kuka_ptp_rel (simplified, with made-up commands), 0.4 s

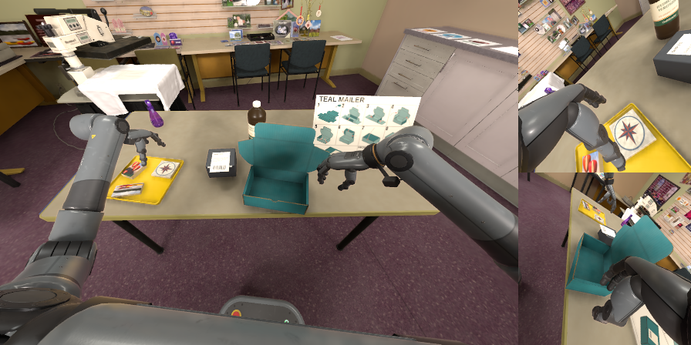R joints 17 65 -15 128 82 -70 -16, 490 -192 871, 1 0 -100, 46 89 0, 42, tips 17 18 123, 26 76 124, 6 76 125, -15 76 121. L joints 18 44 11 90 48 -76 -9, 608 489 835, 3 -1 -100, -99 11 -3, 96, tips 17 13 122, 29 -103 124, 6 -107 125, -13 -40 67. Torso joints 557. Base. Head 6 49. Camera 128 8 1309, 66 6 -75, 10 -100 0

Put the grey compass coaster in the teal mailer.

R: PTP_REL {A1 -0.06, A2 0.03, A3 0.04, A4 0.06, A5 0.00, A6 0.02, A7 0.01}
R: GRIP(42.0)
L: PTP_REL {A1 -2.53, A2 -4.05, A3 -3.17, A4 -2.78, A5 -5.07, A6 7.08, A7 1.38}
